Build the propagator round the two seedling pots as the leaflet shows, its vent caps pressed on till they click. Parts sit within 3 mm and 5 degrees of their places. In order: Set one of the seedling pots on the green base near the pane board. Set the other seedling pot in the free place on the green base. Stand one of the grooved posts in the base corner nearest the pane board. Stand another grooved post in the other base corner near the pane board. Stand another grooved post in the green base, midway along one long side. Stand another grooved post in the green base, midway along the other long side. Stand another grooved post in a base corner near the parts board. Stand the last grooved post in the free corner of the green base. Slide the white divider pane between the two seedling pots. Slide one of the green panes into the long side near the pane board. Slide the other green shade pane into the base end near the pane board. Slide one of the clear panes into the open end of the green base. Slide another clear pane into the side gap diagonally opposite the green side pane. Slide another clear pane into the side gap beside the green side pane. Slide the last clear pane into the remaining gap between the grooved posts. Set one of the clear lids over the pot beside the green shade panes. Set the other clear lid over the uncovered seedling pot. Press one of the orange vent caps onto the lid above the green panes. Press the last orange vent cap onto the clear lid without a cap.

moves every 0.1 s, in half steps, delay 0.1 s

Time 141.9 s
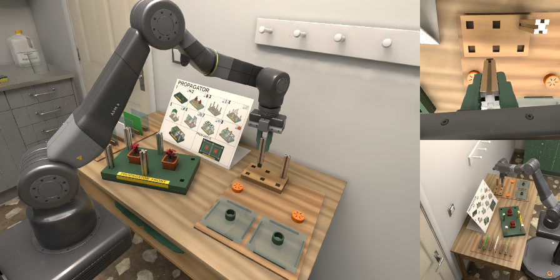C531 R548613427500600500589499455020e471515397

R385500546501486502500
R385500546500486500500
R385502546500486500500
R385502546500486500500
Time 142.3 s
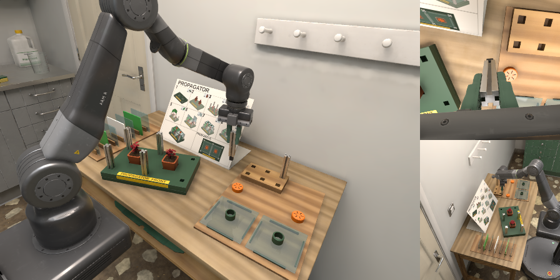C531 R523613437500600500594499465020e456506399

R385502546501486502500
R387504545501486502500
R395514542500488500500
R410524536500490500500
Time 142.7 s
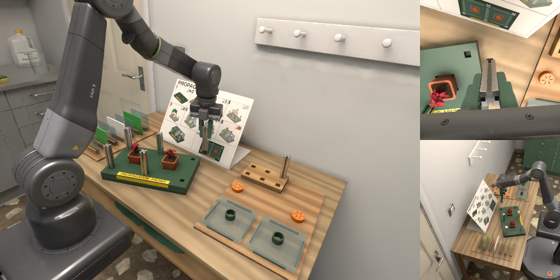C531 R498615448501600500597499475020e442500400

R448534520501494502500
R484536505
R499524498
hold
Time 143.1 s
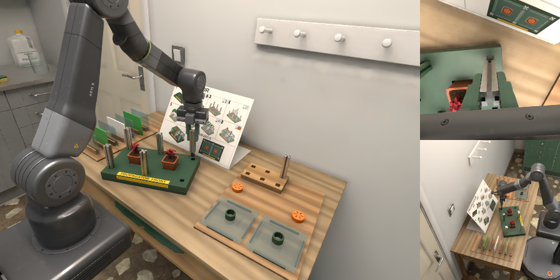C531 R489622452500600500598500479020e438501404

R499498498
hold
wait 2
R500498497
R502500496
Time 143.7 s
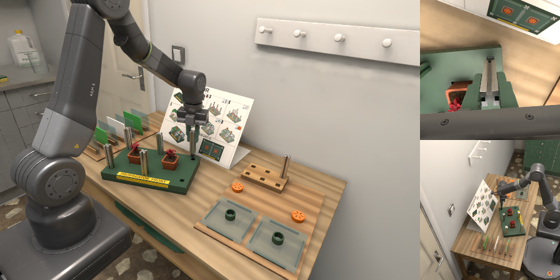C531 R489622452500600500598500479020e439501405

hold
hold
hold
hold
R499502498
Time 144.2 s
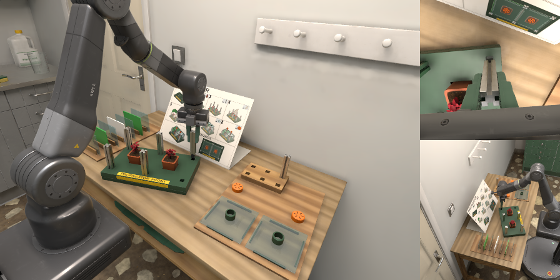C531 R489623451500600500598500479020e439501405

R499506498
R499510498
R499510498
R499510498
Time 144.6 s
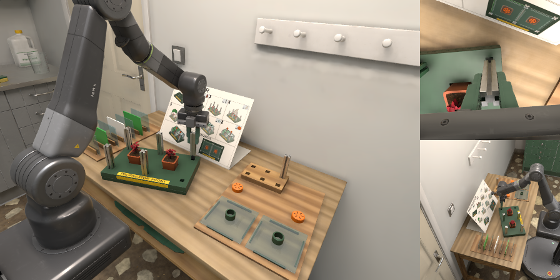C531 R489625451500600500598500479020e439502405

R499510498
R499510498
R499510498
R499508498
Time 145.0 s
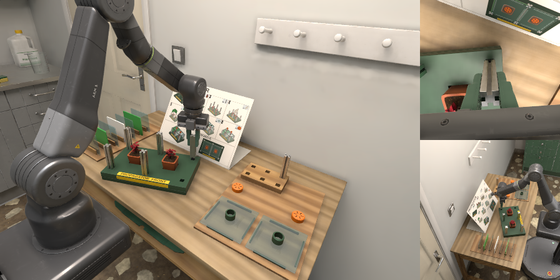C531 R489627451500600500598500479020e440503407

R499508498
R499510498
R499510498
R499508498
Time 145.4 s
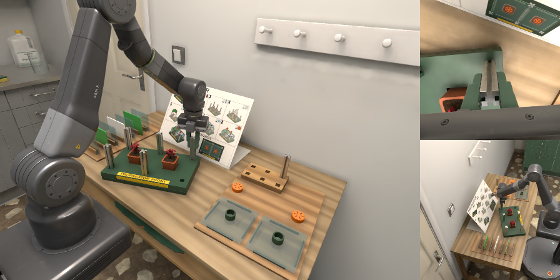C531 R489629452500600500598500479020e441504408

hold
hold
R499500498
R499500498500500500522
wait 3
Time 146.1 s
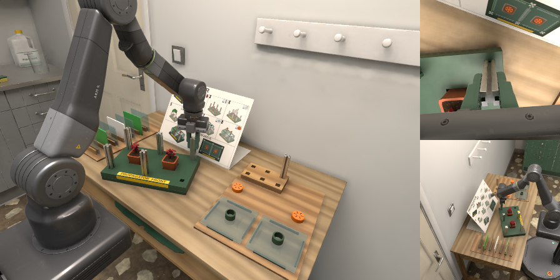C531 R489630452500600500598500479021e441504409

hold
hold
R499494498
R499480498
R499462498
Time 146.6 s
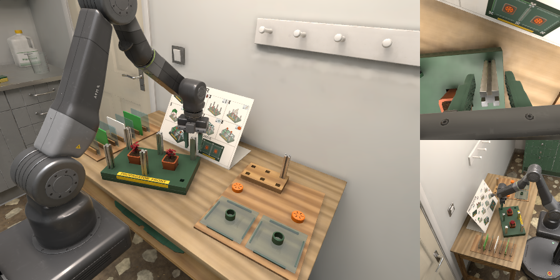C531 R489630452500600500598500479042e441504408

R499452498
R502448499
R512446496
R527448490500504500500
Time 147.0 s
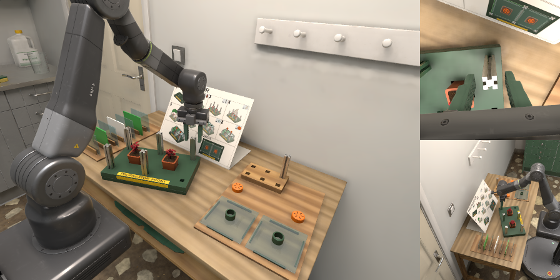C531 R489620452500600500598500479042e438501404

R566466482500508500500
R602484473500512500500
R618496468500514500500
R621500469500514500500
